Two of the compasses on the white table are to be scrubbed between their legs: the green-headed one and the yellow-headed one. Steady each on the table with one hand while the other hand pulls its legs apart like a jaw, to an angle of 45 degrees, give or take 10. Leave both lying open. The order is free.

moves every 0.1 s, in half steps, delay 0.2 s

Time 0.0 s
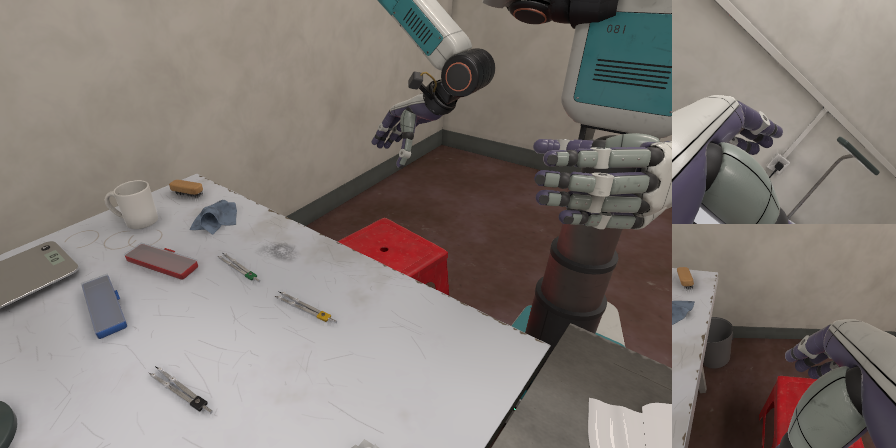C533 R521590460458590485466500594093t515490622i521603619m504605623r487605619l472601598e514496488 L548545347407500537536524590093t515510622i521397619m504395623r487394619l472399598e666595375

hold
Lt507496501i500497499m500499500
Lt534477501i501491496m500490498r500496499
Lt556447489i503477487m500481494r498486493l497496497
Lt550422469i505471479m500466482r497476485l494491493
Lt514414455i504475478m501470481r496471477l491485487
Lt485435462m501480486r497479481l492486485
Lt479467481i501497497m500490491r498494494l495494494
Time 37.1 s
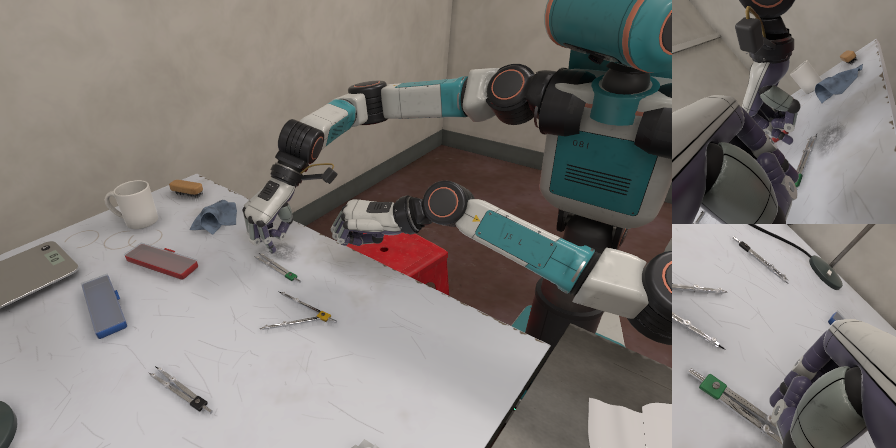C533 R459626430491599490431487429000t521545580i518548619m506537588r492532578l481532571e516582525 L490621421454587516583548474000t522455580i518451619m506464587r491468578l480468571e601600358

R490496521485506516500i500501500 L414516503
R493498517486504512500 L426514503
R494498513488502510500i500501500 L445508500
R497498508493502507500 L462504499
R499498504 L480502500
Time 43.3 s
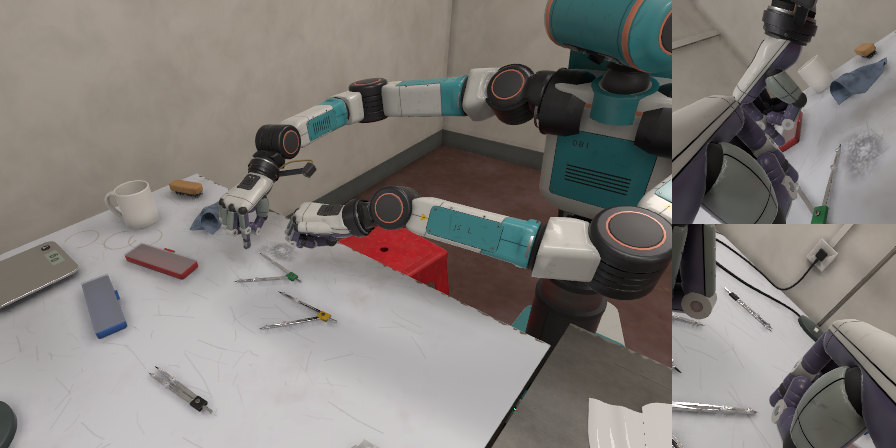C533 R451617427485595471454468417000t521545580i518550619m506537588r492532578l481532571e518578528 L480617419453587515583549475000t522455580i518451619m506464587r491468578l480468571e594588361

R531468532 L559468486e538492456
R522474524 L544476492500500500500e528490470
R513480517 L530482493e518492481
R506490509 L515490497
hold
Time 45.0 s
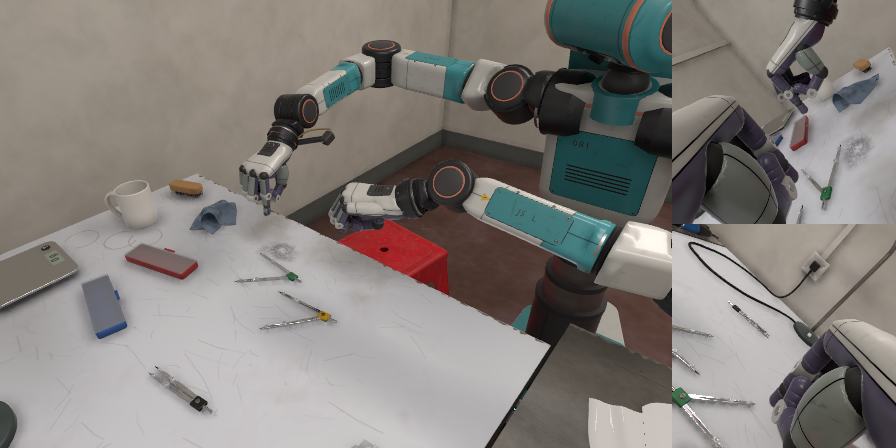C533 R459608436486595471454468417000t521545580i518550619m506537588r492532578l481532571e524564536 L497608415453587516583550475000t522455580i518451619m506464587r491468578l480468571e604586350

hold
hold
hold
L502498500
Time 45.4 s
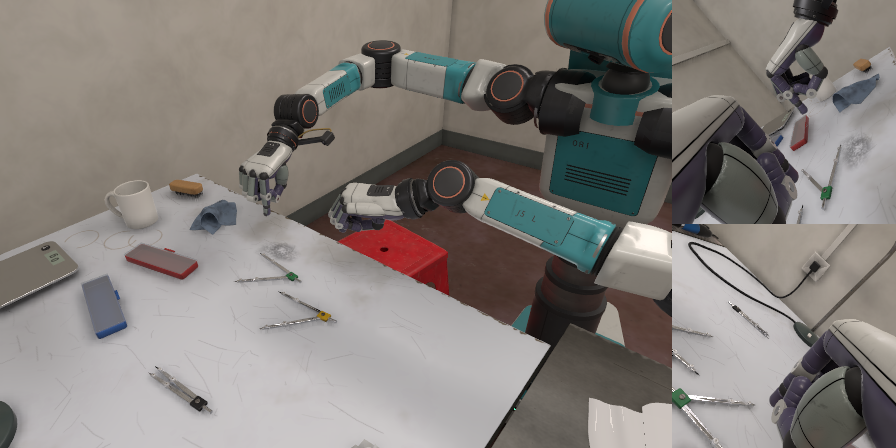C533 R459608436486595471454468417000t521545580i518550619m506537588r492532578l481532571e524564536 L497608415453587516583550475000t522455580i518451619m506464587r491468578l480468571e604586350

hold
R500500498
R500500498 L500498498
hold
hold
hold
hold
hold
hold
hold
hold
hold
hold
hold
L501498504
hold
L500500502
hold
hold
hold
hold
hold
R500498498
hold
hold
hold
L500500500
hold
hold
hold
hold
hold
hold
hold
R500500498
L500498498
R500498498
hold
hold
L502500500
L502500502
hold
hold
L500498500
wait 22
R502498502 L502498502
hold
L500500498
hold
hold
R502498500 L502498500
hold
R502498502
hold
hold
hold
hold
hold
hold
hold
hold
R500500500 L500500500
R500500502 L500500502
hold
hold
hold
hold
hold
hold
hold
hold
hold
hold
hold
hold
hold
hold
hold
R502498500 L502498500
hold
hold
R501498496 L500498498
hold
hold
hold
hold
R501500504
hold
hold
R500498500 L500500500
hold
hold
hold
hold
hold
R500500500 L500500500
L500498502
R502498502
hold
hold
hold
L502500498
hold
hold
hold
hold
hold
hold
hold
hold
hold
R502498500
L500498500
L500500498
done
